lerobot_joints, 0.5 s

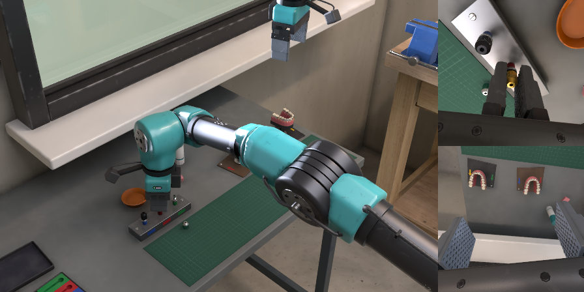R joints -7 32 75 -20 76 13, 677 -306 334, 0 0 -100, 0 100 0, 94. L joints -18 78 38 -22 70 -125, 839 21 53, 5 2 -100, 49 -87 1, 13. Camera 281 785 905, 38 -71 -60, -89 -46 -1
{"right_j1.pos": -7.3, "right_j2.pos": 31.8, "right_j3.pos": 75.4, "right_j4.pos": -20.5, "right_j5.pos": 76.3, "right_j6.pos": 12.8, "right_grip.pos": 100, "left_j1.pos": -17.9, "left_j2.pos": 77.5, "left_j3.pos": 37.6, "left_j4.pos": -22.4, "left_j5.pos": 70.4, "left_j6.pos": -124.6, "left_grip.pos": 14}

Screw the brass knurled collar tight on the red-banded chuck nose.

{"right_j1.pos": -7.3, "right_j2.pos": 31.8, "right_j3.pos": 75.4, "right_j4.pos": -20.5, "right_j5.pos": 76.3, "right_j6.pos": 12.8, "right_grip.pos": 100, "left_j1.pos": -17.8, "left_j2.pos": 77.1, "left_j3.pos": 38.4, "left_j4.pos": -22.4, "left_j5.pos": 69.6, "left_j6.pos": -167.5, "left_grip.pos": 30}
